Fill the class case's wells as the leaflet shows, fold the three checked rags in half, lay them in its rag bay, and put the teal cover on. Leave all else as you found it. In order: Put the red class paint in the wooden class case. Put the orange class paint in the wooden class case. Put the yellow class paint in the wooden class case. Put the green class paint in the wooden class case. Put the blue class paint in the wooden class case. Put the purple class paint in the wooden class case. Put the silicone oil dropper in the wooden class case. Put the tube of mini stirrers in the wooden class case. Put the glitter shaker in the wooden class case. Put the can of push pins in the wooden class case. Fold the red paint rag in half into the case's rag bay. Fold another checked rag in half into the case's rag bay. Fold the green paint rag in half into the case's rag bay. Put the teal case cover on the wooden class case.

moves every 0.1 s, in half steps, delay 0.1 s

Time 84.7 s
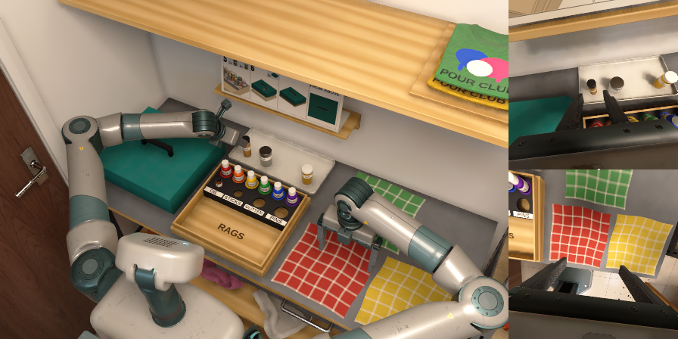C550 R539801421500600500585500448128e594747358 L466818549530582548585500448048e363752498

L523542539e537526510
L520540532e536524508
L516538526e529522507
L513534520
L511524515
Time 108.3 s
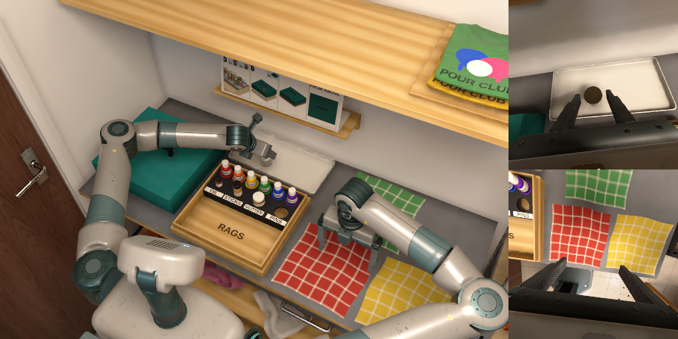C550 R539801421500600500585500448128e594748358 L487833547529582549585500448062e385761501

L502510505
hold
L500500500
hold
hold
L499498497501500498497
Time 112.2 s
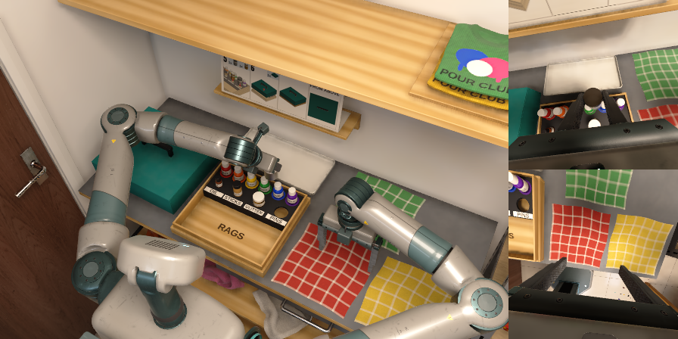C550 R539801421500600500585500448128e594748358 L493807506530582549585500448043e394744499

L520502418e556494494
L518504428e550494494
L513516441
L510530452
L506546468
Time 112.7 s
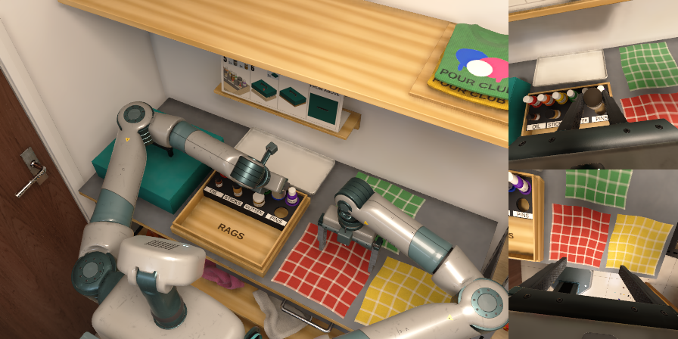C550 R539802421500600500585500448128e594748358 L498809490530582549585500448043e405743498

L500556483
L499556493
L497550497
L497538497
L498524499
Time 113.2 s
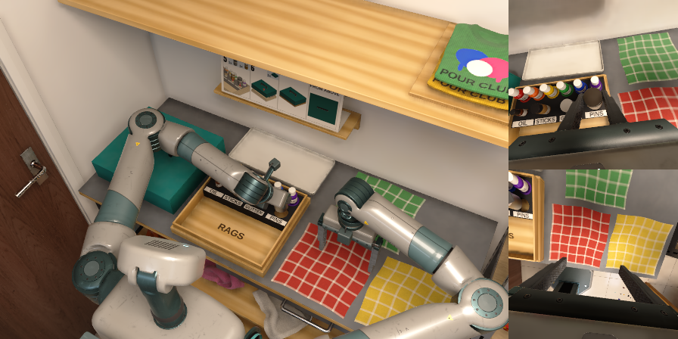C550 R539802421500600500585500448128e594748358 L498821487530582549585500448043e408751499

L498512499
L498504499
hold
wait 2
L498502499
L498506499
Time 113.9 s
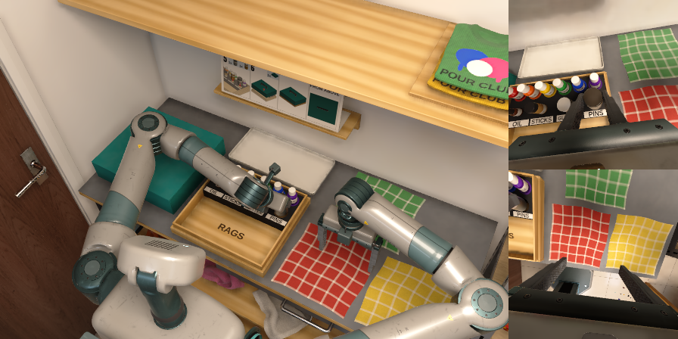C550 R539802421500600500585500448128e594748358 L498823487530582549585500448043e408753499

L496510499
L496512499e499506502
L496512499e499506502
L498512499e499506502
L498512499
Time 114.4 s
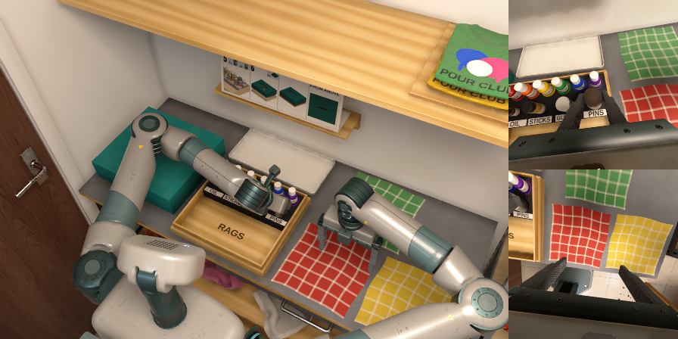C550 R539801421500600500585500448128e594747358 L498826487530582549585500448043e408754499

L498514499
L498494499
hold
hold
hold
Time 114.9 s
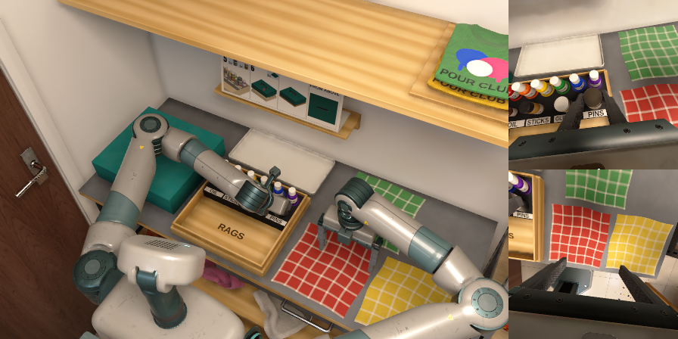C550 R539802421500600500585500448128e594748358 L498826487530582549585500448043e408755499

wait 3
L498500499
L499504502
L499508502
L500510500
L498512499
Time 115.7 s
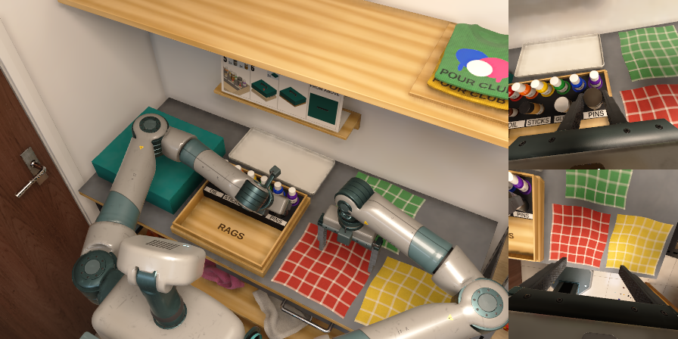C550 R539802421500600500585500448128e594748358 L499827487530582549585500448043e408756499

L498512499
L498512499
L498510499
L498512499
L498512499
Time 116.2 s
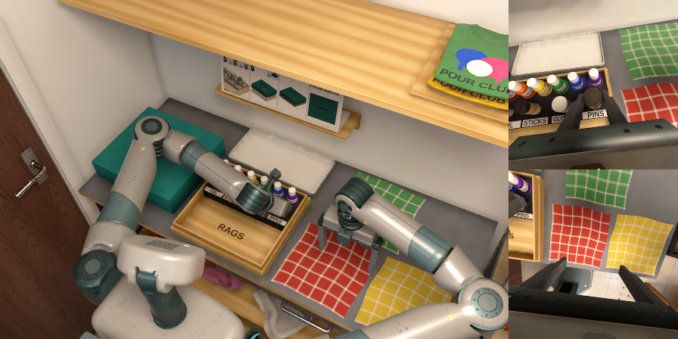C550 R539802421500600500585500448128e594748358 L499830487530582549585500448043e409758499

L496512499
L498512499
L498512499
L498512499
L498512499
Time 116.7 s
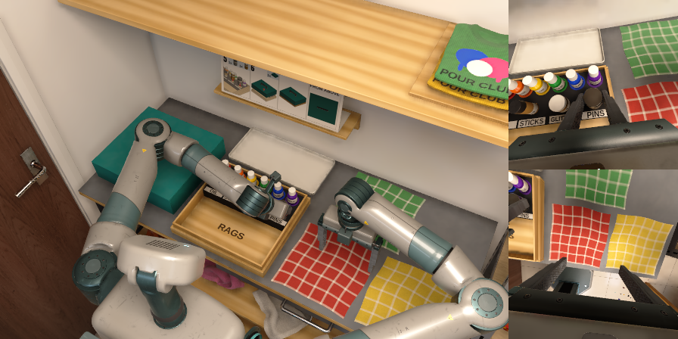C550 R539802421500600500585500448128e594748358 L499834488530582549585500448043e409760499

L499510497
L498498499
hold
hold
hold
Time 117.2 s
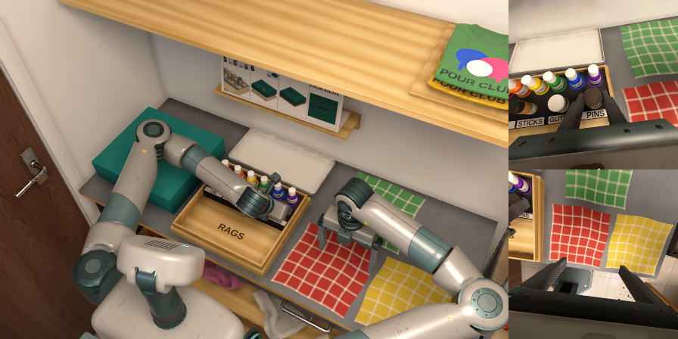C550 R539802421500600500585500448128e594748358 L499834488530582549585500448043e409761499

hold
hold
L499498497500500500518
hold
hold
hold
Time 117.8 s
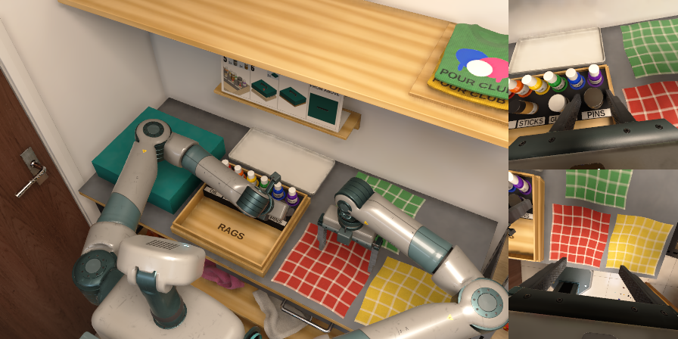C550 R539802421500600500585500448128e594748358 L498834488529582549585501448061e409760499

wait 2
R500500500500504500497 L498488495
R501502498500506500490 L497476492
R503504499500512500500 L496454490
R504506500500518500491 L493438486
R506510500500524500500 L490430481500504500500e495452496
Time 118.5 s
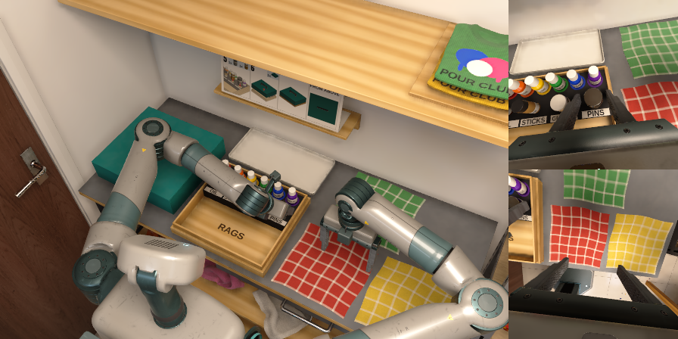C550 R539802421500600500583500444109e594748358 L498829487530582549585500448061e408757499

R506512502501528498493 L493432480499508502497
R506512502501532498500 L499448476497518507500
R507512505501536498493 L505468472495528513500
R507512505500538500500 L510486470493536517500
R509514506500540500493 L513494468493540517497
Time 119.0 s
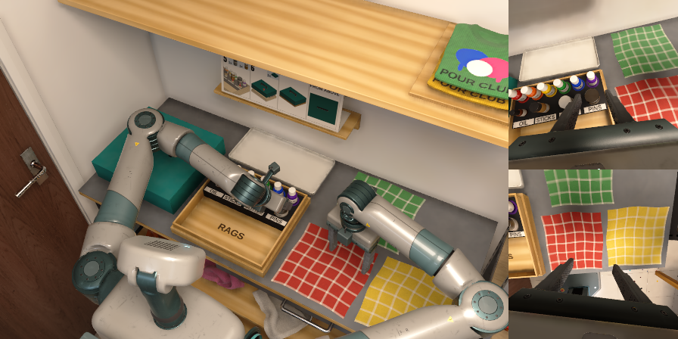C550 R541805422500600500567500426095e594750357 L498818482531584544578503438058e407748498

R507512503502540501500 L514498465493542517500
R507512503502540501493e500498496 L514498465493542519497
R507512503500540500500e501500496 L511498466493542519500
R509512506500540500492 L511498466493542519500
R509514506500540500500 L511498468493542519500
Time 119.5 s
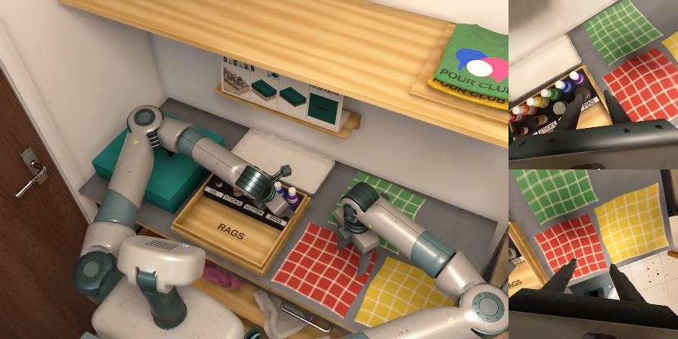C550 R543808423500600500541500409073e595750356 L501818474530591529553509416052e409745498

R507514505500540500493 L511498466493542519497
R507514503500540500500 L511498468493542517500e522490494
R507512503501542498493 L510498465493542517497
R507512503501542498500 L509498467493542519500
R507512505500540500493 L509498467493542519497
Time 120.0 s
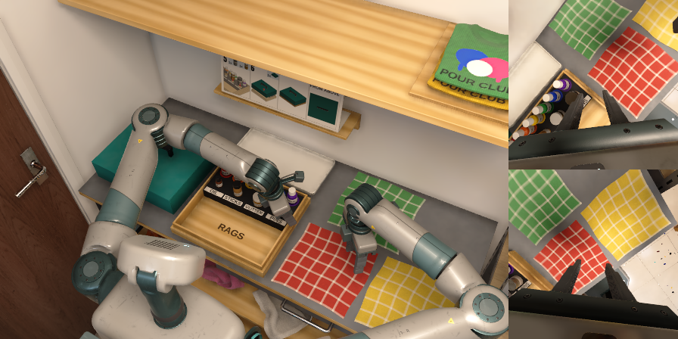C550 R546812424500600500510500401059e595751356 L504818467524596515522510403046e414743496

R507512505500540500500 L509498467493542519500
R507514505500540500493 L507498466493542519500
R507514505500540500500 L507498466493542517500
R507518505500540500496 L508502469493542517497
R507526505501538498500 L507514471496542516500
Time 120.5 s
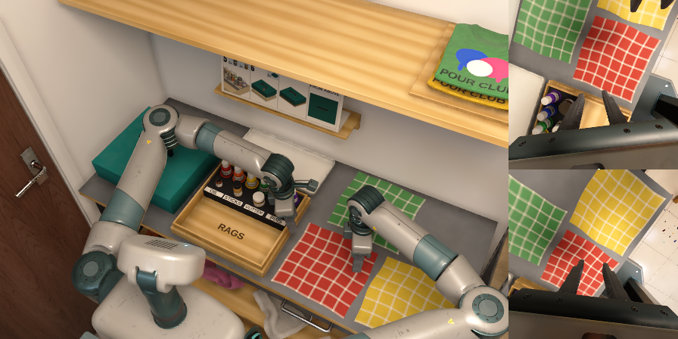C550 R548815426500600500479500402041e595753356 L506818460513599503488505401040e422744494

R505540504501536498500e502516501 L508530473496542516500
R503558503502532501500e503526499 L507550477499542513500
R501570503502530501500e503534499 L508566480501540509500
R501574503500524500500e500538504 L507574483503534508500
R500572500501518498500e501536507 L505572487502528505500e530542490
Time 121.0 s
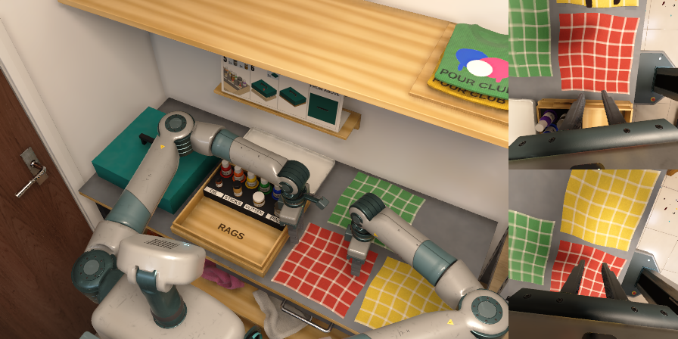C550 R549827427500600500454500411041e596759356 L509827454502600499457500409040e432751491

R499562502500512500500 L502562494503518503500e522536494
R498552499 L500550496502510501500e512530498
R496540499 L497542497e504530501
R498526499 L498528499
R497514501
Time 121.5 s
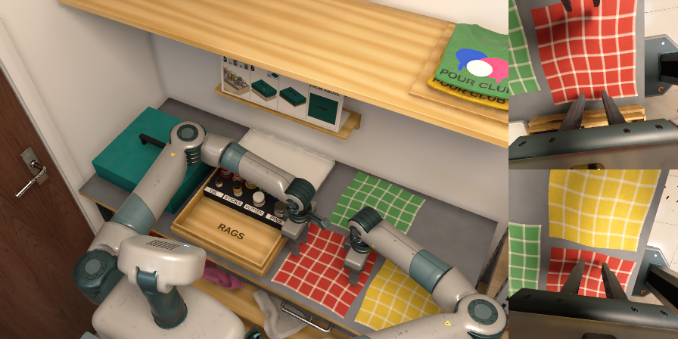C550 R549840427500600500448500414041e595764356 L510840453500600500448500415040e435757491

hold
hold
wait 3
R496496499
R496494499
hold
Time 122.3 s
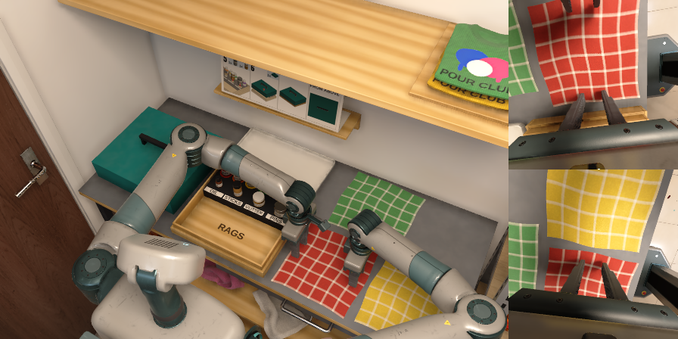C550 R549841427500600500448500414041e595764356 L510841453500600500448500415040e435758490

R496496499
hold
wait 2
R498504499 L496506499
R498512499 L496512499
R499520497501502498500 L496520499
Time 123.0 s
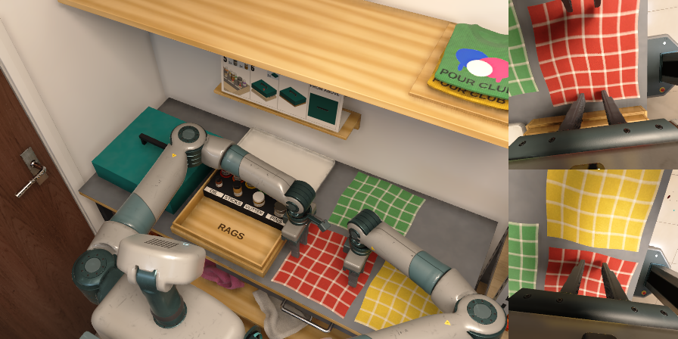C550 R549841427500600500448500414041e595765356 L510842453500600501448501415040e435759491

R499522497 L498522499
R497520497 L496520499498500499500
R496516499 L496516499
hold
hold
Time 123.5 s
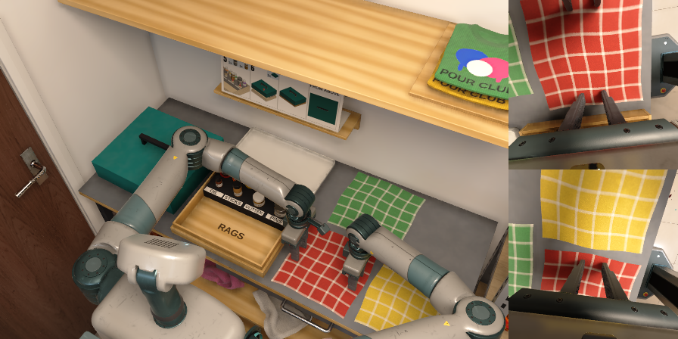C550 R549846427500600500448500415041e595767356 L509847453500600500448500415040e435762491

hold
R498498499 L498500499
R498500499
R498502499 L498504499
R498504499 L498504499
R498506499 L498506499
R498506499
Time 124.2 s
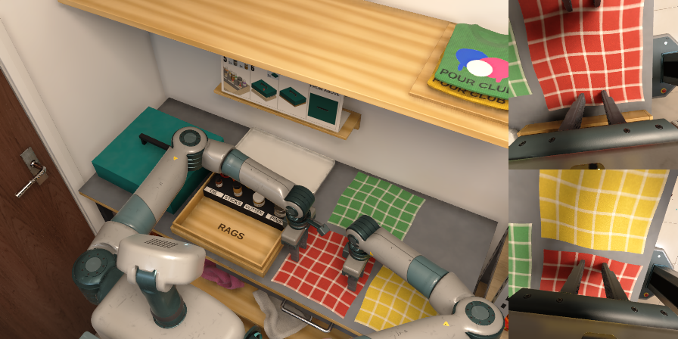C550 R549847427500600500448501415041e595768356 L509847453500600500448500415040e435762491

R498506499500500500497 L498504499
hold
hold
R498504499
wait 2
R498502499500500500497 L498504499500500500495
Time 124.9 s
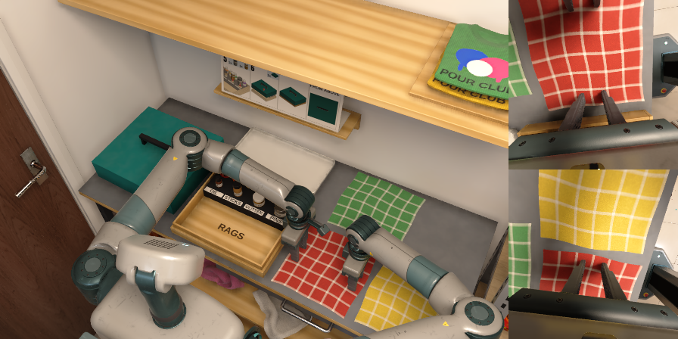C550 R549847426500600500448500415038e595768357 L509847453500600500448500415040e435762491

hold
R499504502500500500497
L498504499500500500497
hold
R498502499
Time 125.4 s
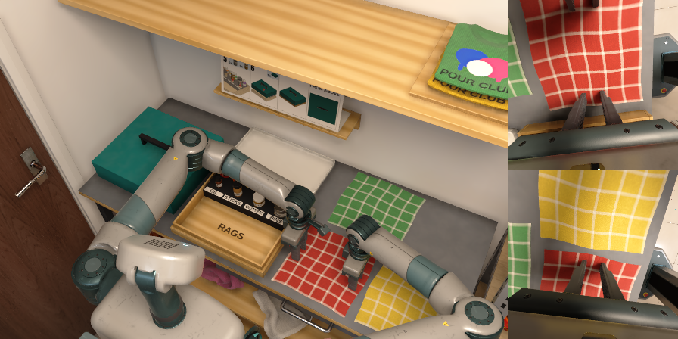C550 R549847426500600500448500415033e595768357 L510847453500600500448500415033e435762490

R498502499500500500497 L498504499498500499497
hold
R498504499
hold
R498502499503500499495 L496504499500500500495
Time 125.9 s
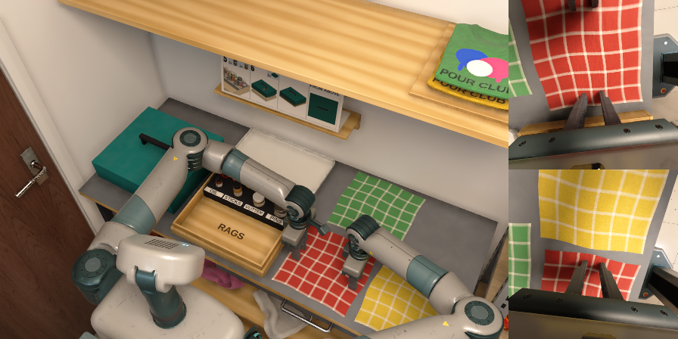C550 R549847426500600500448500415030e595768357 L510847453500600500448500415030e435762491

hold
R498504499500500500500 L496504499500500500497
hold
hold
hold
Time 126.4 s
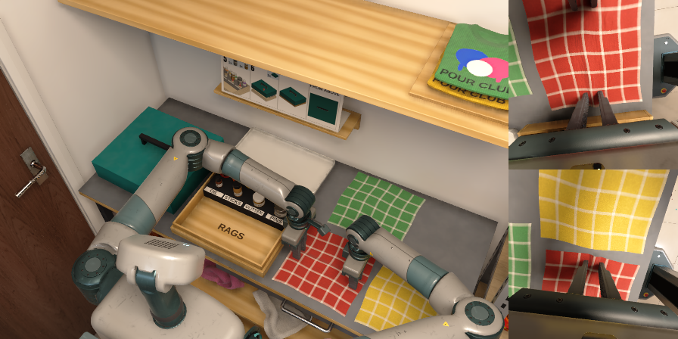C550 R549847427500600500448500415025e595768357 L510847453500600500448500414023e435762490

R498502499500500500495 L496504499500500500497
hold
hold
R498504499500500500497
hold
